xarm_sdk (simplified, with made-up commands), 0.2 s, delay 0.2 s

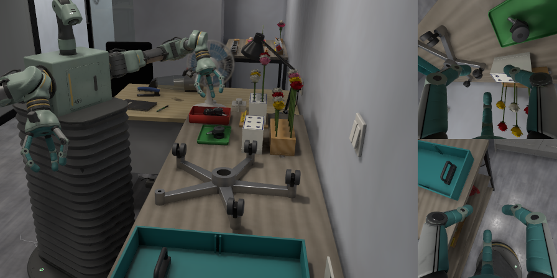R 463 -439 230, 51 -26 -82, -85 -32 -42, 60, tips 0 -38 147, 33 19 147, -33 19 146. L 435 391 227, 47 -24 -85, -42 78 -45, 67, tips 0 42 146, 36 -21 146, -36 -21 146. Base. Camera 1391 -1060 742, -51 77 -39, 83 56 1
right.set_servo_cartesian([463.1, -438.8, 229.8, -152.7, -22.6, -80.8])
right.set_gripper_position(360)
right.move_thumb(0.0, -38.0, 146.7)
right.move_index(33.1, 19.5, 146.6)
right.move_middle(-32.9, 19.1, 146.4)
left.set_servo_cartesian([435.0, 390.9, 227.0, -152.0, 15.3, -143.6])
left.set_gripper_position(402)
left.move_thumb(0.0, 41.8, 146.2)
left.move_index(35.7, -20.8, 146.0)
left.move_middle(-36.2, -20.7, 146.4)
base.move(0.0, 0.0, 0.0)

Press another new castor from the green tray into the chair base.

right.set_servo_cartesian([463.2, -438.6, 229.8, -152.8, -22.6, -80.8])
right.set_gripper_position(359)
right.move_thumb(0.0, -38.3, 145.9)
right.move_index(33.5, 19.4, 147.1)
right.move_middle(-33.1, 19.4, 146.5)
left.set_servo_cartesian([431.3, 447.3, 198.1, -156.5, -4.5, -139.0])
left.set_gripper_position(404)
left.move_thumb(0.0, 41.5, 146.3)
left.move_index(35.9, -21.0, 146.0)
left.move_middle(-36.2, -20.6, 146.5)
